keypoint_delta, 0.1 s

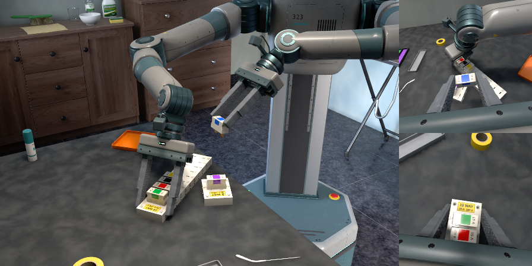R -115 594 828, -20 87 -45, -91 0 41, 70. L 54 433 980, -68 60 -42, -53 0 85, 47. Camera 614, -1 44 90, 100 1 0

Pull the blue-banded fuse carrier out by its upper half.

R491500465521500511528499469 L515491489499494497484494512
